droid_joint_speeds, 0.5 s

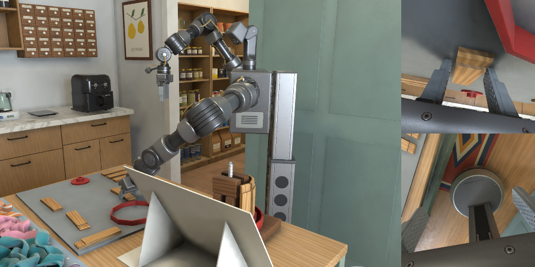R joints 149 -5 -133 100 -30 50 -160, 453 -13 354, 0 0 -100, 0 -100 0, 110. L joints 81 75 -120 101 -10 6 -108, 512 431 26, 54 -46 -70, 65 76 0, 43. Torso joints 738. Base. Camera 73 1655 563, 12 -97 -22, -99 -12 0

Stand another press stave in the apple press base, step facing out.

[0.00, 0.00, 0.00, 0.00, 0.00, 0.00, 0.00, 0.00, 0.01, 0.00, 0.00, 0.00, -0.02, 0.01, 0.01, 0.97, 0.000, 0.000, 0.000, 0.000]
